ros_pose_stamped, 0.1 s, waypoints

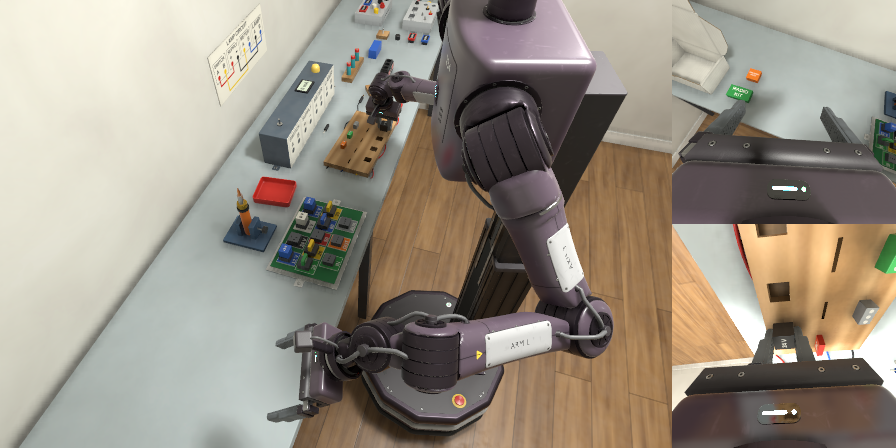R 205 -570 36, -11 -29 -95, 94 -33 0, 27. L 397 455 322, 75 2 -66, 4 -100 1, 110. Base. Camera 269 721 1051, 6 -63 -77, -100 -6 -3
right_pose: {position: {x: 0.2048, y: -0.5699, z: 0.0356}, orientation: {x: 0.806, y: 0.571, z: -0.128, w: 0.088}}
right_gripper: {position: 0.0267}
left_pose: {position: {x: 0.3968, y: 0.4549, z: 0.3224}, orientation: {x: -0.912, y: -0.017, z: -0.410, w: 0.005}}
left_gripper: {position: 0.1100}
base: {forward: 0.0000, left: 0.0000, turn_left: 0.000}

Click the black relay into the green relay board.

right_pose: {position: {x: 0.2052, y: -0.5699, z: 0.0502}, orientation: {x: 0.808, y: 0.567, z: -0.129, w: 0.092}}
right_gripper: {position: 0.0157}
left_pose: {position: {x: 0.3968, y: 0.4544, z: 0.3225}, orientation: {x: -0.912, y: -0.017, z: -0.411, w: 0.005}}
base: {forward: 0.0000, left: 0.0002, turn_left: 0.000}
